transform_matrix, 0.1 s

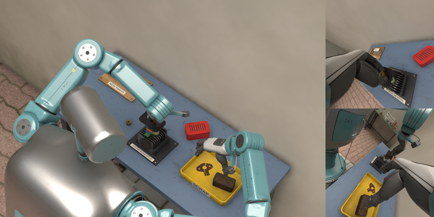R 438 -228 184, 0 1 -100, -1 100 1, 96, tips 15 -11 123, 21 104 124, 4 104 125. L 460 32 166, 1 0 -100, -57 -82 0, 13, tips 16 -30 124, 21 -58 125, 4 -59 125. Base. Camera -411 -739 1680, 48 41 -78, 66 -75 1
right matrix: -1.000 -0.008 -0.002 0.438 -0.008 1.000 0.007 -0.228 0.002 0.007 -1.000 0.184; gripper: 0.096; thumb: 0.015 -0.011 0.123; index: 0.021 0.104 0.124; middle: 0.004 0.104 0.125
left matrix: 0.824 -0.566 0.006 0.460 -0.566 -0.824 0.000 0.032 0.005 -0.004 -1.000 0.166; gripper: 0.013; thumb: 0.016 -0.030 0.124; index: 0.021 -0.058 0.125; middle: 0.004 -0.059 0.125
base: 0.000 0.000 0.000

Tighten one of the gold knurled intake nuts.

right matrix: -1.000 -0.008 -0.002 0.439 -0.008 1.000 0.006 -0.228 0.002 0.006 -1.000 0.183; thumb: 0.016 -0.011 0.123; middle: 0.004 0.105 0.125
left matrix: 0.432 -0.902 -0.005 0.459 -0.902 -0.432 -0.002 0.032 -0.001 0.005 -1.000 0.166; gripper: 0.000; thumb: 0.017 -0.049 0.117; index: 0.020 -0.046 0.120; middle: 0.004 -0.052 0.123
